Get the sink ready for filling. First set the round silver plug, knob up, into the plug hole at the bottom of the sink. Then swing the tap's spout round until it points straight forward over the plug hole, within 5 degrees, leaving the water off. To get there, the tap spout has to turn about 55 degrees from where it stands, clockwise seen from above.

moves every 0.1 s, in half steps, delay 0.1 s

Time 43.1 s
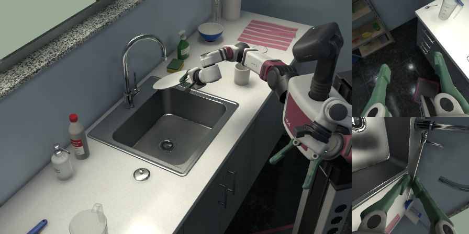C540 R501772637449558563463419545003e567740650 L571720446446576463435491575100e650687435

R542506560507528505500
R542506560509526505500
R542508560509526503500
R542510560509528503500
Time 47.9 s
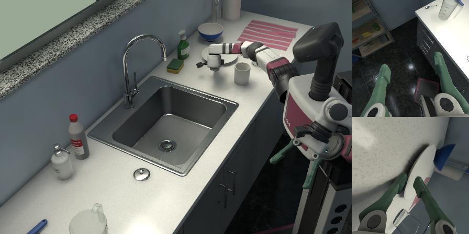C540 R545806728513554583508416554017e583747654 L571720446446576463435491575100e650686435

hold
R499498492
R497498484
R499498480
R496496476
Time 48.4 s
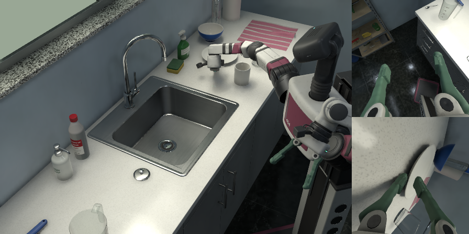C540 R545805725513554583508416554017e584745655 L571720446446576463435491575100e650686435

R491490467500500500500
R485480456500498500500
R478466451498494500500
R472454450498492500500
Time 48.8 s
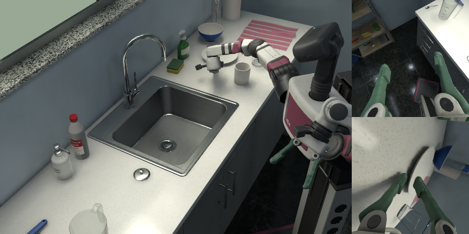C540 R543803718512554583508416554017e585742655 L571720446446576463435491575100e650686435

R473456456498494500500
R478464465498496500500
R489480480
R497494494
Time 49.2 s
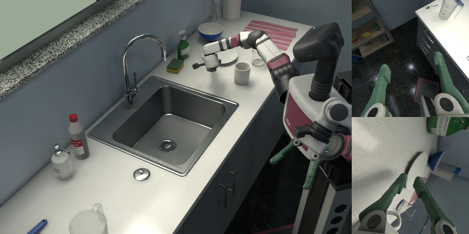C540 R537793708507555583505417555017e583730655 L571720446446576463435491575100e650686435

hold
R500500502
R500500500500498500500
hold
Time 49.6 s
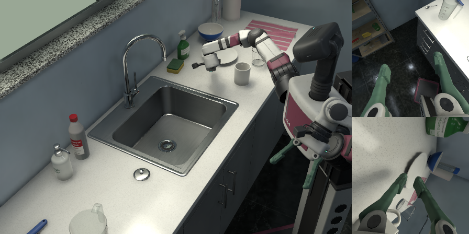C540 R537793708507556583505417555017e583730655 L571720446446576463435491575100e650686435

R490496487496498499529
R473494468488498500500
R455492444482494501500
R441488424476490502500
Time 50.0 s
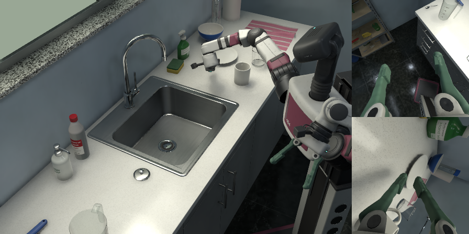C540 R534793704506559580504419559019e582729655 L571720446446576463435491575100e650686435

R437486413474490502500
R441486408474488502500
R445490408472486502500
R446492405472484502500
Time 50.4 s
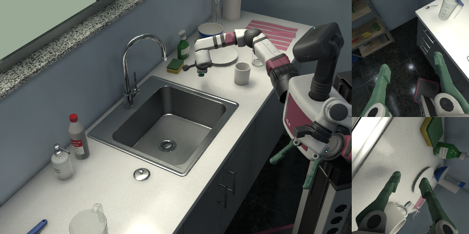C540 R520789683498575566499434575046e576730654 L571720446446576463435491575100e650686435

R446496403474484504500
R448500403476484504500
R448502401479484505500
R448502401481486507500
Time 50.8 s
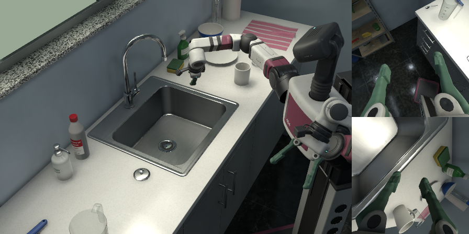C540 R510789664490585552491448585046e572736652 L571720446446576463435491575100e650686435

R448502403481486507500
R450500403483484507500
R452500402483484507500
R452500400483484507500
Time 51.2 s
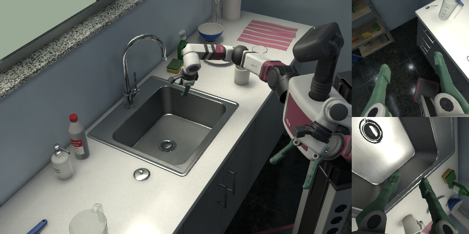C540 R497789639480591536482461590046e559750644 L571720446446576463435491575100e650686435

R454500400483484507500
R456502400485486505500
R458502399485486505500
R459500397485484505500
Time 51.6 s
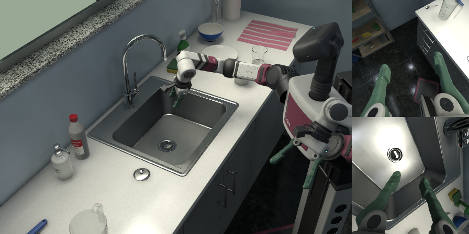C540 R487789616473594521473471592046e548759632 L571720446446576463435491575100e650686435

R461500397486484504500
R461500397486486504500
R463500399486486502500
R463500399486486502500
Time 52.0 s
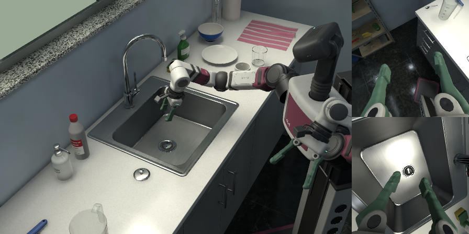C540 R478789593469595508463480591046e538765616 L571720446446576463435491575100e650686435

R465498396486486502500
R467496396486486502500
R467494396486486504500
R469494396486488504500
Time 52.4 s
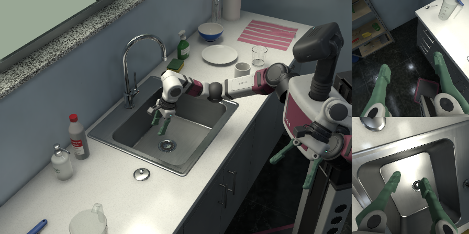C540 R471789570468595495453489588046e531765599 L571720446446576463435491575100e650686435

R471496395486488502500
R471496395486486502500
R477496405488486502500
R484496424490490502500
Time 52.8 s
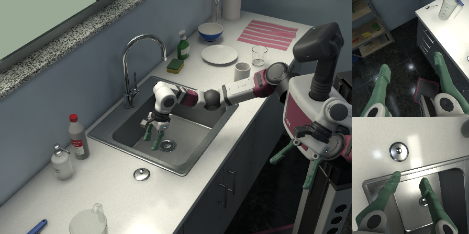C540 R464788546469593482445497583046e527761584 L571720446446576463435491575100e650686435

R490498451492494503500
R495498481
hold
R501500504
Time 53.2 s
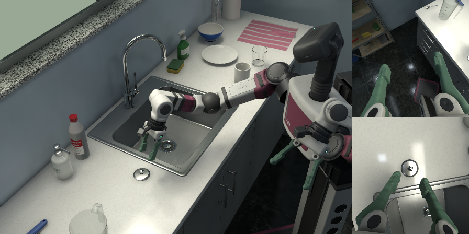C540 R463788537468592477441500581046e527759580 L571720446446576463435491575100e650686435

hold
R498512498
R492530491
R485548484
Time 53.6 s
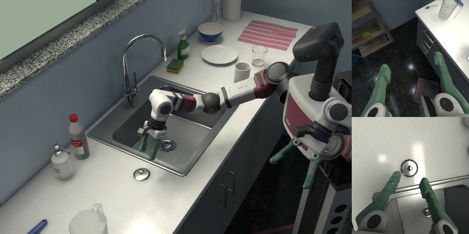C540 R462789537468592477441500581046e527760580 L571720446446576463435491575100e650686435

R481560483
R481560483
R484548486
R486536490
